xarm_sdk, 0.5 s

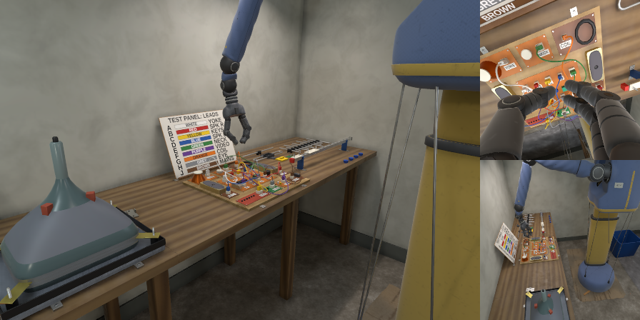R 85 -908 903, -6 23 -97, -96 24 12, 14, tips 0 -19 176, 15 18 178, -15 17 178. Base. Camera 953 210 1232, -59 -75 -29, -79 62 0
arm.set_servo_cartesian([85.5, -907.6, 903.4, 173.1, 11.7, -105.6])
arm.set_gripper_position(77)
arm.move_thumb(0.0, -18.9, 176.4)
arm.move_index(15.2, 17.6, 178.0)
arm.move_middle(-15.2, 17.4, 177.7)
base.move(0.0, 0.0, 0.0)

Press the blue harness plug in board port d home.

arm.set_servo_cartesian([84.4, -906.3, 902.8, 174.2, 12.4, -106.4])
arm.set_gripper_position(99)
arm.move_thumb(0.0, -21.9, 176.4)
arm.move_index(15.2, 20.6, 178.0)
arm.move_middle(-15.2, 20.4, 177.7)
base.move(-0.2, -0.1, 0.0)
